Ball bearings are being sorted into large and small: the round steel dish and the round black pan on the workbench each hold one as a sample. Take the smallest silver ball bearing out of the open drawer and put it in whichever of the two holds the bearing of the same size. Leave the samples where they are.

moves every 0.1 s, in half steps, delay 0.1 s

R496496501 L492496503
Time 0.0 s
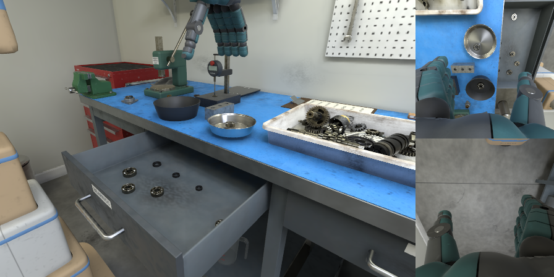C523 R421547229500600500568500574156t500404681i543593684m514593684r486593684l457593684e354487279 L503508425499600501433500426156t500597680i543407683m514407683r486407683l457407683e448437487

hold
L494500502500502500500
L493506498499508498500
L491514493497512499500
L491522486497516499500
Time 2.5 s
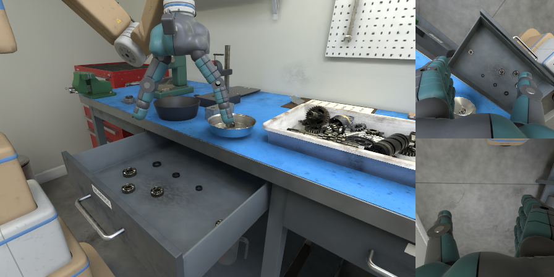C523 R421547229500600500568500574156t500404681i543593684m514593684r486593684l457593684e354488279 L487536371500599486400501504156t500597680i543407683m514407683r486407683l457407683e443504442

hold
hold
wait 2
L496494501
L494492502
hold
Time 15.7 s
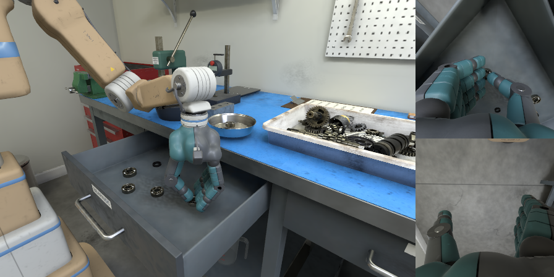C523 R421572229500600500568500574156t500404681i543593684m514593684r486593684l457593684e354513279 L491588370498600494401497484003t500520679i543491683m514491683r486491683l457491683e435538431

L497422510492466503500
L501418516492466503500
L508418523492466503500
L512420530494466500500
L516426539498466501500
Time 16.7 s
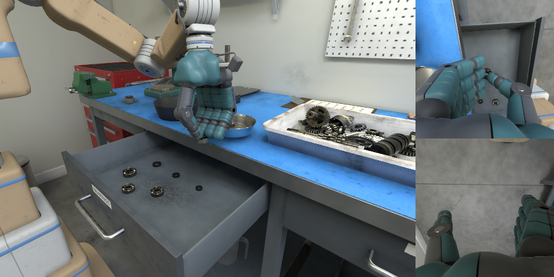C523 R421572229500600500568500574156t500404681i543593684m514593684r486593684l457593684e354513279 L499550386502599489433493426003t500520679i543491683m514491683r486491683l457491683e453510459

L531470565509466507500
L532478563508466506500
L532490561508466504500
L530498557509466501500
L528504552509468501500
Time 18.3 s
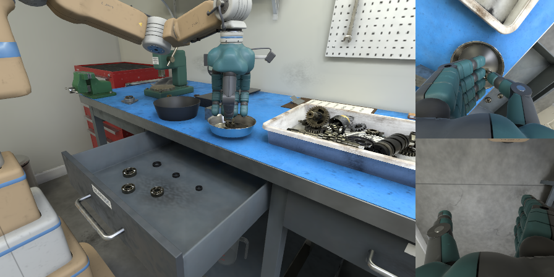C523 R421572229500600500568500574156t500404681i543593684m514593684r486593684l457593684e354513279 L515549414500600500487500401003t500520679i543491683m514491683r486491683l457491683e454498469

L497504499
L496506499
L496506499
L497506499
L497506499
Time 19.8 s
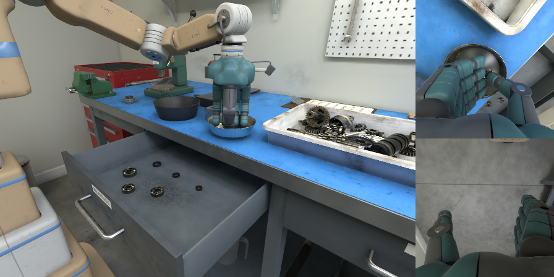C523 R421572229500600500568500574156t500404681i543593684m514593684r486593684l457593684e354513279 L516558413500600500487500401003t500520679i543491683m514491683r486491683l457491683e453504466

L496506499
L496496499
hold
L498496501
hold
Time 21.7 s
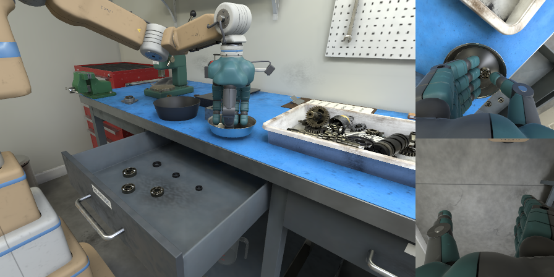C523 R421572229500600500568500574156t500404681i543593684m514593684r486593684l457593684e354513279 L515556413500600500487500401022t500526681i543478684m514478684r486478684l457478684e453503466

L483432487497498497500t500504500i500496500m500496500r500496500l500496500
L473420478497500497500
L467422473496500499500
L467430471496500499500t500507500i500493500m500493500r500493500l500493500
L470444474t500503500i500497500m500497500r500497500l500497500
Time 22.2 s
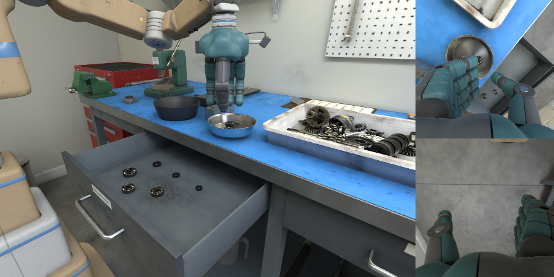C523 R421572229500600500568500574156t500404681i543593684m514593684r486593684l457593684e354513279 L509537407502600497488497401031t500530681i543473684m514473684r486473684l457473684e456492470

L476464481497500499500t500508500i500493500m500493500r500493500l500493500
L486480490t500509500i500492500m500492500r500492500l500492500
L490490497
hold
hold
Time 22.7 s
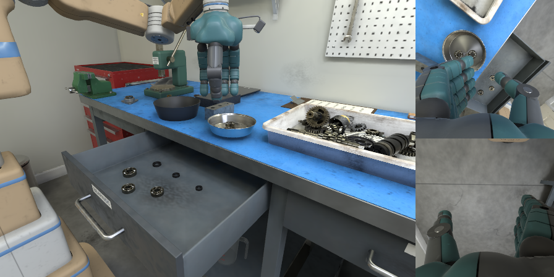C523 R421572229500600500568500574156t500404681i543593684m514593684r486593684l457593684e354513279 L506532404503600496488496401049t500538681i543464684m514464684r486464684l457464684e457490470

hold
hold
hold
hold
hold
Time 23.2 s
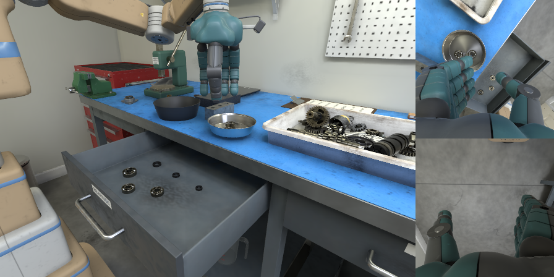C523 R421572229500600500568500574156t500404681i543593684m514593684r486593684l457593684e354513279 L506532404503600496488496401051t500540681i543463684m514463684r486463684l457463684e457490470

hold
hold
hold
hold
hold
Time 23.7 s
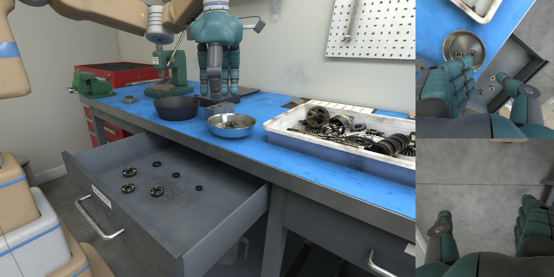C523 R421572229500600500568500574156t500404681i543593684m514593684r486593684l457593684e354513279 L506532404503600496488496401051t500540681i543463684m514463684r486463684l457463684e457490470

done
